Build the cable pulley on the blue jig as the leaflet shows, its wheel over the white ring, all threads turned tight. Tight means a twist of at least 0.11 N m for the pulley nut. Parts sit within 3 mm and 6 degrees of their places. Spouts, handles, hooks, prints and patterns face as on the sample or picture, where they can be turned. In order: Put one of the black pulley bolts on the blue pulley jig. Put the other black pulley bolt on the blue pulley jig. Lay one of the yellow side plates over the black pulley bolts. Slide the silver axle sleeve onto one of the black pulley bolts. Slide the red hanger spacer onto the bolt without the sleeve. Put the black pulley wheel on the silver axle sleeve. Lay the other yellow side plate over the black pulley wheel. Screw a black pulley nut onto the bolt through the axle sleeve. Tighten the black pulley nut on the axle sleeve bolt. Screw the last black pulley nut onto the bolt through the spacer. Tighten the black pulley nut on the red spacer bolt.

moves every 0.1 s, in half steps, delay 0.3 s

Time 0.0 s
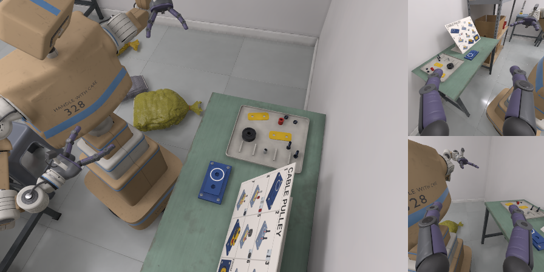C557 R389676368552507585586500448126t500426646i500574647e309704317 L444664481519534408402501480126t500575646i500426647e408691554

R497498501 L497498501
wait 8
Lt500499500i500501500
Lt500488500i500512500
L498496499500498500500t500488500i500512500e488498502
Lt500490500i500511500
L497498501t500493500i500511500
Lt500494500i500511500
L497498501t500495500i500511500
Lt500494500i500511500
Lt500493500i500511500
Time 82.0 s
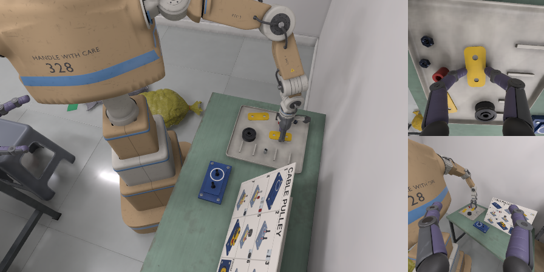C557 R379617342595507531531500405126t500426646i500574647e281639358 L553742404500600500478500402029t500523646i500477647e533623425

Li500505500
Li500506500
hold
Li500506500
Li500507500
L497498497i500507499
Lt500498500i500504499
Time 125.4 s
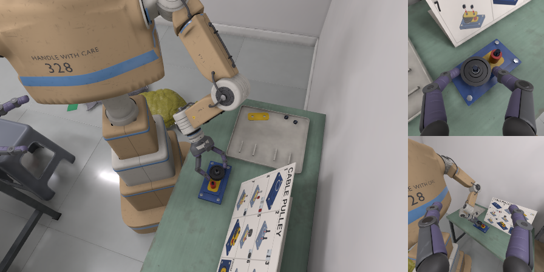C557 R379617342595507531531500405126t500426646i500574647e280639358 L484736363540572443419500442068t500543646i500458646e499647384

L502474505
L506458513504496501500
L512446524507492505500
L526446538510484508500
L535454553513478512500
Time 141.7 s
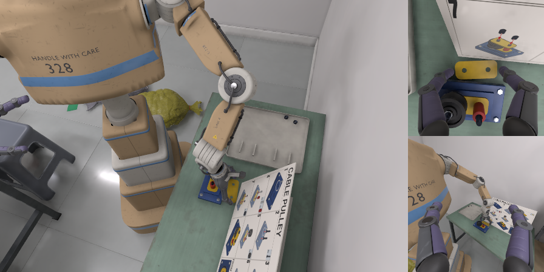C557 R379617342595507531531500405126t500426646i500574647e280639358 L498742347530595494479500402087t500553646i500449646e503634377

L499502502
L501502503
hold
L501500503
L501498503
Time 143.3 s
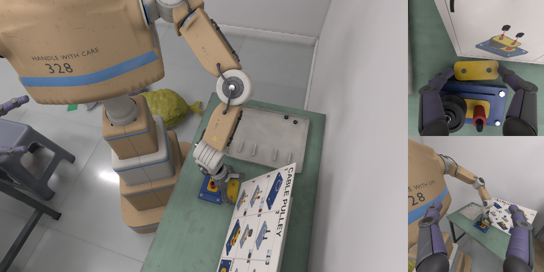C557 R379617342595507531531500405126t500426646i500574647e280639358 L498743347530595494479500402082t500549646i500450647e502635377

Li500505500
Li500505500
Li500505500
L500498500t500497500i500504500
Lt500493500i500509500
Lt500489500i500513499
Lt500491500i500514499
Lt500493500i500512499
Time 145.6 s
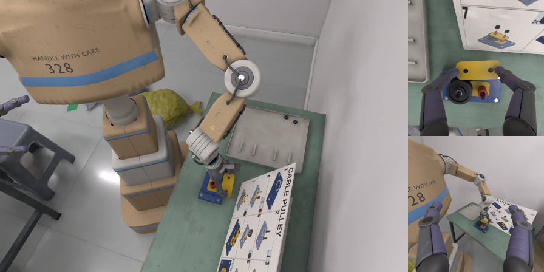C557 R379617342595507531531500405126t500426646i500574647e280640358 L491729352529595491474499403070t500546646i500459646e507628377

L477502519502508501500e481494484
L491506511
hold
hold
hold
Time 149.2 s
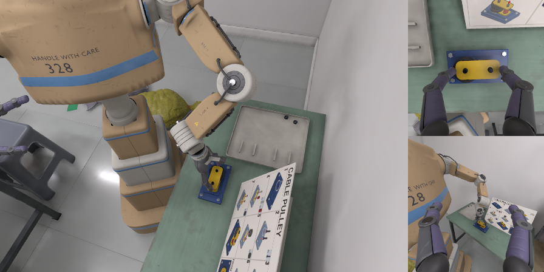C557 R379617342595507531531500405126t500426646i500574647e280640358 L483731357528596491468500405107t500564648i500440649e503629374

Lt500503499
Lt500503499
L501496503t500495500i500506500
L501486503t500487500i500512500
L502474505i500512500
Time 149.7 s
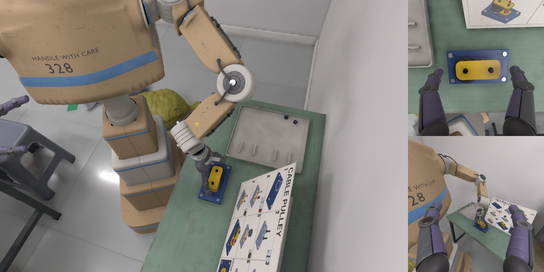C557 R379617342595507531531500405126t500426646i500574647e280640358 L483731357528596491468500405126t500575646i500427647e503629374

L507464516502492501500t500490500i500511500
L511462526502484501500t500493500i500511500
L517466537500472500500t500494500i500511500e515472500
L520474547499464502500t500495500i500511500e516472502
L523484550501462503500t500494500i500511496
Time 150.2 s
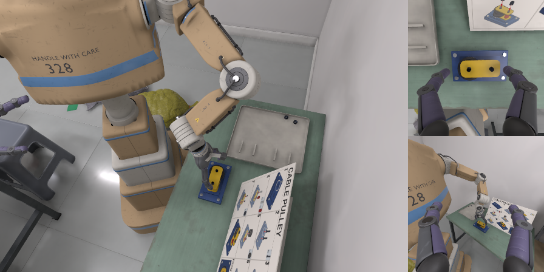C557 R379617342595507531531500405126t500426646i500574647e280640358 L484726359527596492472500404101t500560646i500442647e505627374

L524492553501462503500t500493499i500512491
L524496553501460503500t500492500i500514485
L522498548501460503500t500491497i500511488
L518500540501460503500t500491494i500510493
L517502537499460502500t500492491i500510497
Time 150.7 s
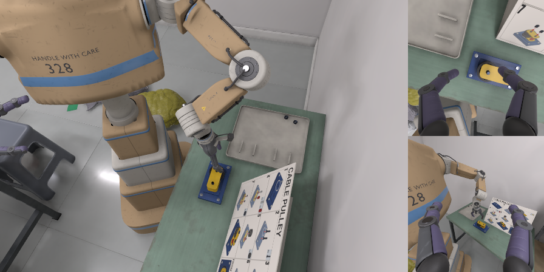C557 R379617342595507531531500405126t500426646i500574647e280640358 L490721373526596502507500400068t500549646i500464638e512622379

L516504535499460502500t500489488i500506499
L513504531499462502500t500489490i500505500
L512502529499462502500t500491494i500503500
L511500526499460502500t500494498
L511500526499460502500t500495499
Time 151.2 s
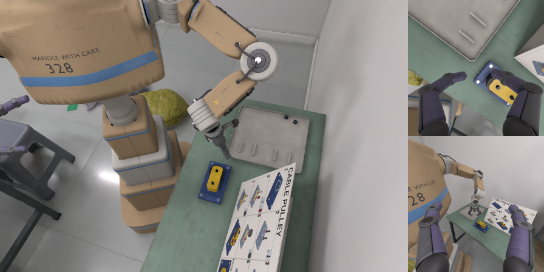C557 R379617342595507531531500405126t500426646i500574647e281640358 L494722382522597510542500409038t500531632i500477631e519623386

L511502526499460502500t500495500
L512502524499460502500t500496500
L512502524499460502500
L514502525497462501500
L512502524497462501500
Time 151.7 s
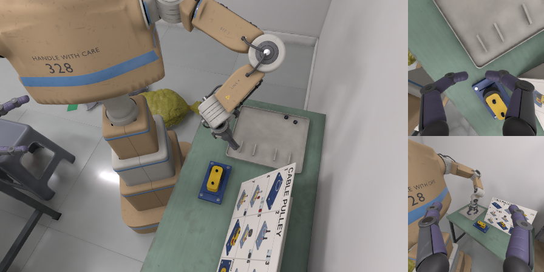C557 R379617342595507531531500405126t500426646i500574647e281640358 L496723388516597516571500430027t500523630i500479631e524623394

L513500522497462501500
L513500522497460501500
L514502523497460501500
L516502524497460501500
L514500523497462501500
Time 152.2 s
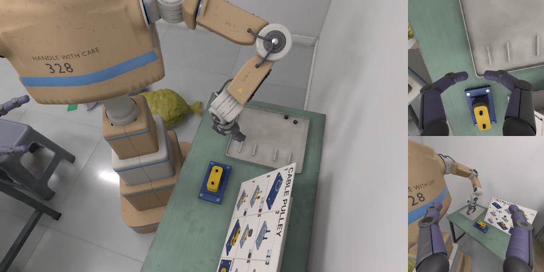C557 R379617342595507531531500405126t500426646i500574647e281640358 L500724394509598519591500459026t500522630i500479631e528622403

L515500521497462501500
L515502521497462501500
L515502521497460501500
L517502522498460499500
L518502520498462499500
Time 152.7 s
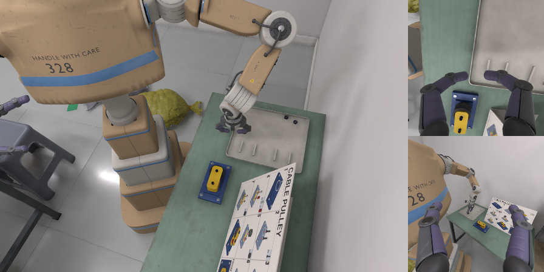C557 R379617342595507531531500405126t500426646i500574647e281640358 L504725399501598519600500493026t500522630i500479631e532620413

L516502519498462499500
L517500518496460499500
L519500518496460499500
L518502520498462499500
L520502519498460499500
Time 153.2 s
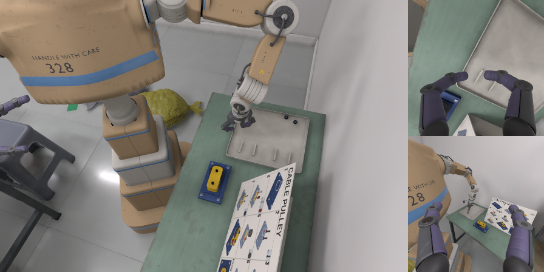C557 R379617342595507531531500405126t500426646i500574647e281640358 L508726404495599516596500529026t500522630i500479631e534618422

L519502518498460499500
L519500516496460499500
L519500516496462499500
L520502515496462499500
L522502515498462499500
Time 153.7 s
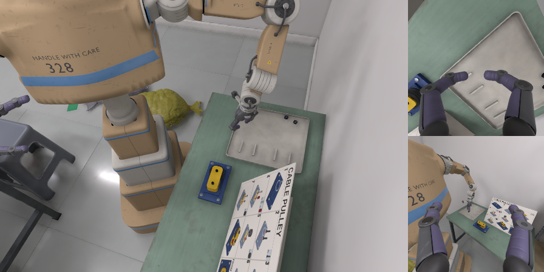C557 R379617342595507531531500405126t500426646i500574647e281640358 L513727409491599512579500561026t500522630i500479631e535615430

L520502515499462497500
L520502515499460497500
L521500513499460497500
L523500513499460497500
L521502513499460497500
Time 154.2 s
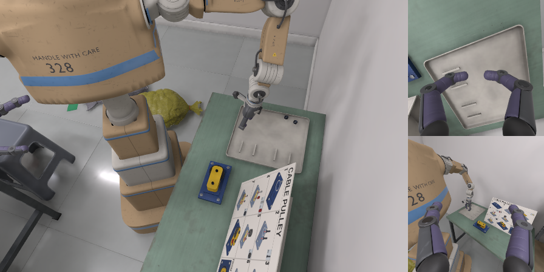C557 R379617342595507531531500405126t500426646i500574647e281640358 L519729412490599507553500585026t500522630i500479631e535612435

L522502511499462497500
L522500511499462497500
L522500511499460497500
L522500509499460497500
L522502509499462497500
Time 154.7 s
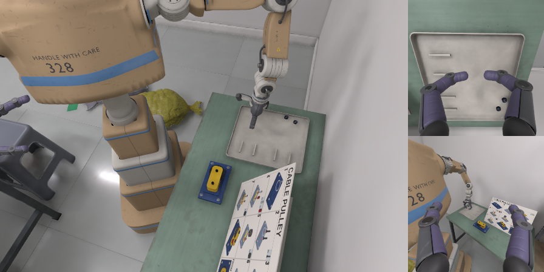C557 R379617342595507531531500405126t500426646i500574647e281640358 L525730415490599503521500598026t500522630i500479631e535610439

L522502509499462497500
L523500507499460497500
L523500507501460496500
L521500506501462496500
L524502505501460498500
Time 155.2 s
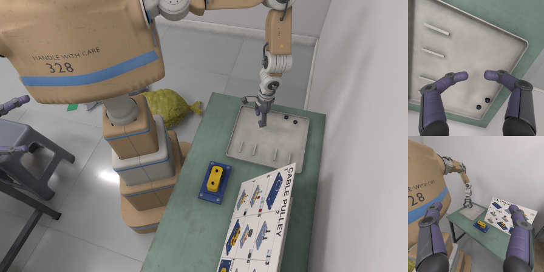C557 R379617342595507531531500405126t500426646i500574647e281640358 L531731416492600499484500599026t500522630i500479631e535609440

L524500505499460497500
L525500503499460497500
L524500505501462496500
L526502504501462496500
L529502503501462498500
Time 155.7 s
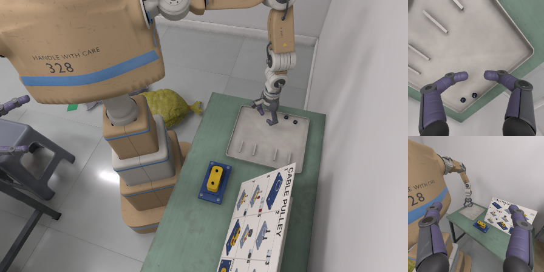C557 R379617342595507531531500405126t500426646i500574647e281639358 L538732418494600497450500587026t500522630i500479631e535610440

L533502503501460498500
L535502503503460499500
L539502505503460497500
L543504505501462496500
L550504505501462498500
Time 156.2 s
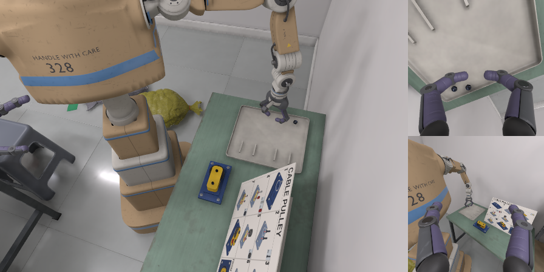C557 R379617342595507531531500405126t500426646i500574647e281639358 L547733418497600497423500564026t500522630i500479631e535611439

L554504505501462498500
L559508504503460499500e497526469
L562512506503460499500
L557514504501462496500
L546520508503462497500
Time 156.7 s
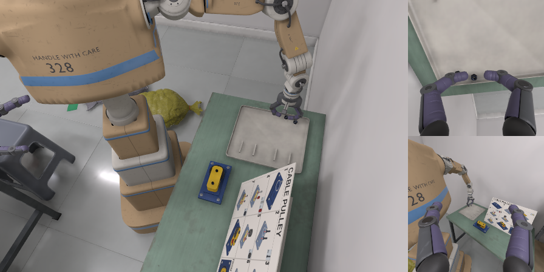C557 R379617342595507531531500405126t500426646i500574647e281640358 L560735420499600498406499533026t500522630i500479631e535616434

L531522504503468499500
L514520502501478498500
L506510502501488498500
L501502503
hold
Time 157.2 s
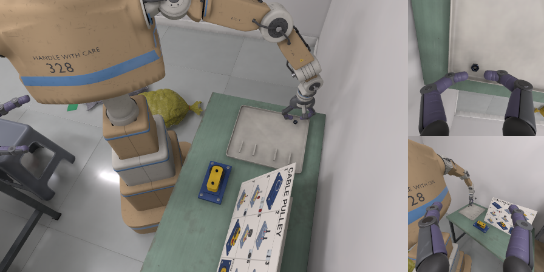C557 R379617342595507531531500405126t500426646i500574647e281640358 L571740420499600500400499506026t500522630i500479631e533626428

hold
L497496501
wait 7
L497496501
hold
hold
L497498501i500502499
L496504500498502499500t500498499i500505498
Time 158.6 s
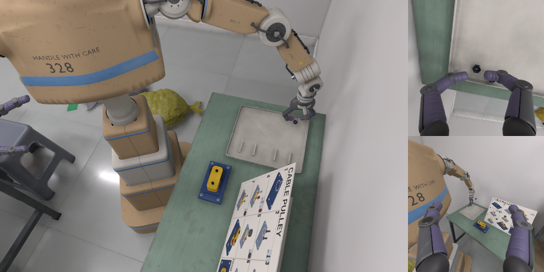C557 R379617342595507531531500405126t500426646i500574647e281640358 L571741420500600500400500502026t500522630i500479631e532628427

L496508500t500500499i500501500e493518501
L496508500500504500500t500498499i500504499e491520501
L496508500t500500501i500500501e491518494
L496508499t500498500i500503499e492516493
L497506501t500499501i500499501e491516496
L497504501t500499500e492514499
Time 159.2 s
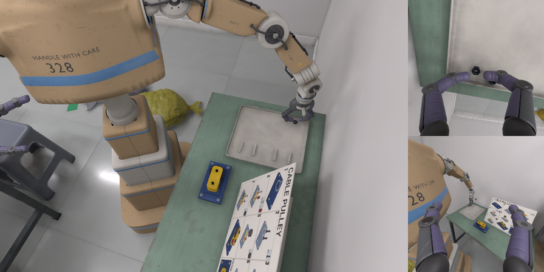C557 R379617342595507531531500405126t500426646i500574647e281640358 L571744420500600500400500504021t500520629i500483630e530632427

L499502502i500498501e493512495
L497502501e493512497
L497502501
L497502503
L499500502
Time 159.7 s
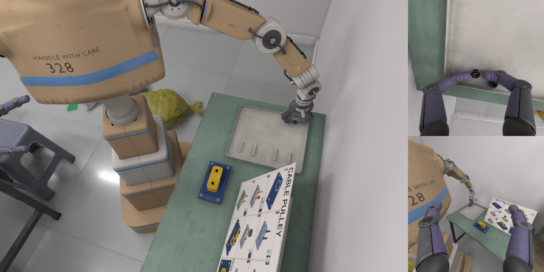C557 R379617342595507531531500405126t500426646i500574647e281639358 L571746420500600500400500504021t500519630i500482630e529635426

L497500501
L497500501
L497500501
L497502501e491514494
L497496501e501500498
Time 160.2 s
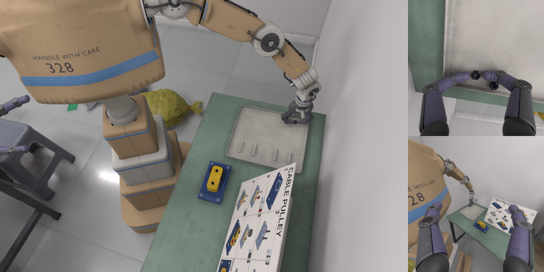C557 R379617342595507531531500405126t500426646i500574647e281639358 L571747420500600500400500504021t500519630i500481630e528637426

hold
hold
hold
hold
hold
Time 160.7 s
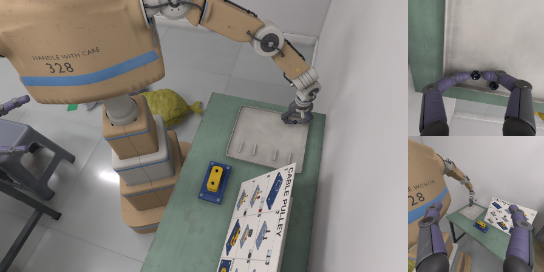C557 R379617342595507531531500405126t500426646i500574647e281639358 L571747420500600500400500504021t500519630i500481630e528637426

Lt500498500i500502500
Lt500495500i500505500
L497498501
Lt500496500i500505500
Lt500501500i500501500
Lt500499499i500504498
Lt500497498i500507496
Li500507496
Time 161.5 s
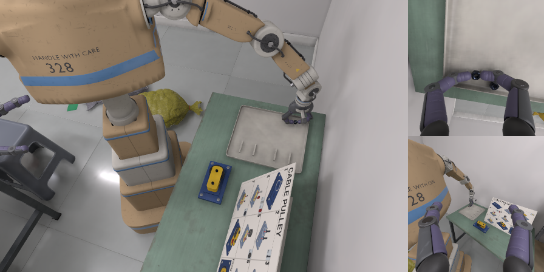C557 R379617342595507531531500405126t500426646i500574647e281639358 L571747420500600500400500504014t500515630i500484631e528637426

Lt500496498i500507497
hold
Lt500496498
hold
hold
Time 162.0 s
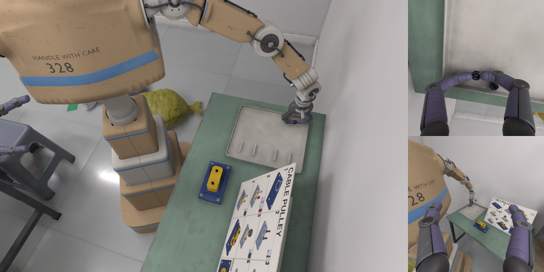C557 R379617342595507531531500405126t500426646i500574647e281639358 L571747420500600500400500504012t500515629i500486629e527637425

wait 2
L496486500
L489474496499502497500
L473464487499508497500
L456462476500516500500
L443468464499526502500
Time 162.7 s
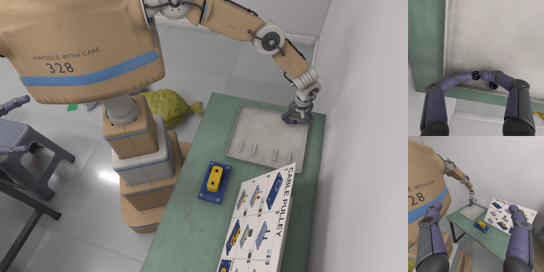C557 R379617342595507531531500405126t500426646i500574647e281639358 L570745419500600500400500505012t500515629i500486629e530633427

L437476459499534502500
L436482461499538502500
L437486464500538500500
L441488465500538500500
L441488465501538503500
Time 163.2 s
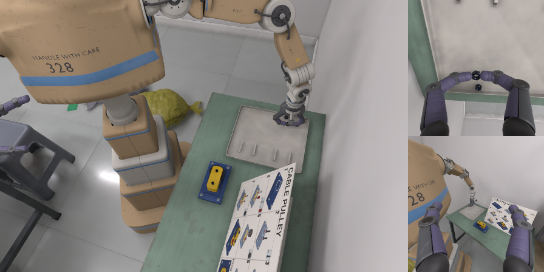C557 R379617342595507531531500405126t500426646i500574647e281639358 L557738410501600499404501529012t500515629i500486629e534621432

L443488464499536502500
L441488463500538500500
L441488463500538500500
L441488463499538502500
L441488463499536502500
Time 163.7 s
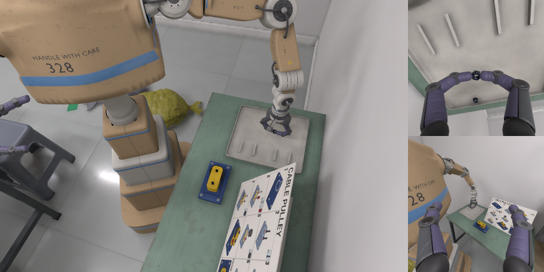C557 R379617342595507531531500405126t500426646i500574647e281639358 L542736401501600499419501559012t500515629i500486629e534619431

L443488466500536500500
L441488465500538500500
L441488465500538500500
L443488464500536500500
L441488463500538500500
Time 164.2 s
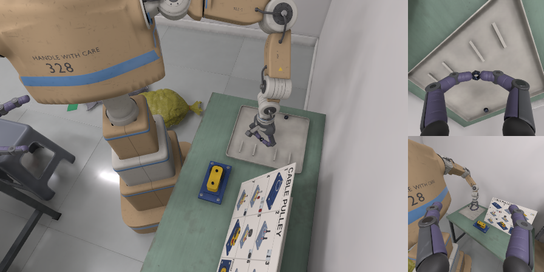C557 R379617342595507531531500405126t500426646i500574647e281640358 L527734391500600499444501583012t500515629i500486629e534621426

L441488463500538500500
L441488463500538500500
L443488464500536500500
L443488466500538500500
L441488465500538500500
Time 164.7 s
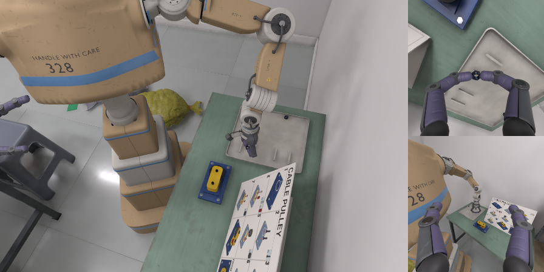C557 R379617342595507531531500405126t500426646i500574647e281640358 L513731381500600499475501597012t500515629i500486629e532625418

L443490464500538500500
L440488461500538500500
L435488459500538500500
L434492460500536500500
L443498466500534500500e465512443
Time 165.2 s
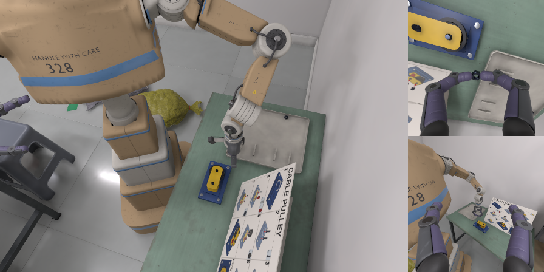C557 R379617342595507531531500405126t500426646i500574647e281640358 L498729371499600499509501600012t500515629i500486629e527630407

L458506475500530500500
L474512483500522500500
L487510495500512500500
hold
hold
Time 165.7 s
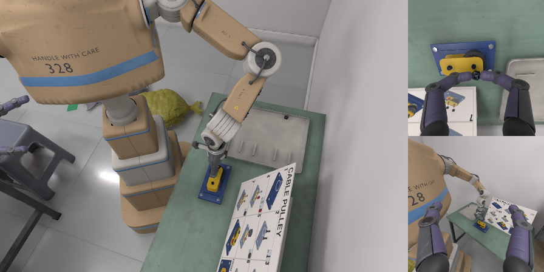C557 R379617342595507531531500405126t500426646i500574647e281639358 L486729362499600500535501594012t500515629i500486629e521633396

L501498503
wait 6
L501498503
hold
hold
L499498502
hold
hold
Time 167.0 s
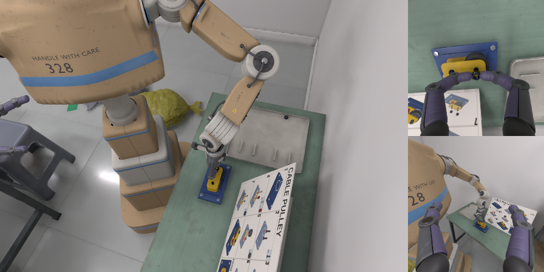C557 R379617342595507531531500405126t500426646i500574647e281640358 L485730362499600500538501592012t500515629i500486629e519634394

L499500502
L499504502
L499506502
L499506502
L499506502
L499506502
L499506502
hold
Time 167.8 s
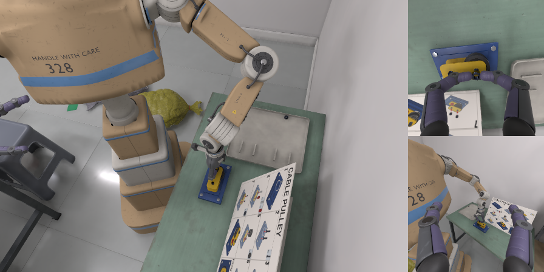C557 R379617342595507531531500405126t500426646i500574647e281640358 L485732362499600500538501592012t500515629i500486629e519635394

L499500502
hold
hold
L499500502500544500500
L499500502500586500500
L499500502500606500500
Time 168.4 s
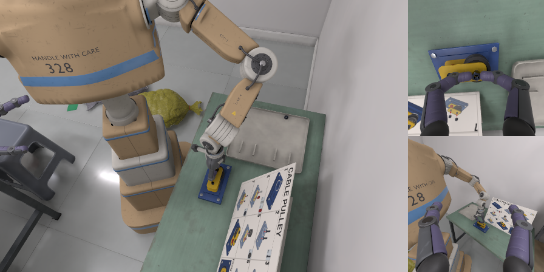C557 R379617342595507531531500405126t500426646i500574647e281640358 L485733362499600500538501592012t500515629i500486629e518635394

L499500502500608500500e497484481
L499498502500610500500
L499498502500606500500
L499500502500608500500
L499500502500606500500
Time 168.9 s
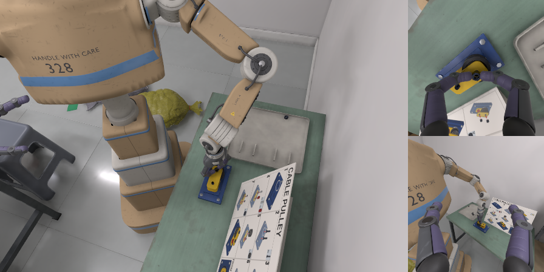C557 R379617342595507531531500405126t500426646i500574647e281640358 L485734362500600500592500540012t500515628i500486629e518632391

L499498502500606500500
L499500504500606500500e491484479
L499500504500608500500
L499498502500606500500
L499498502500606500500
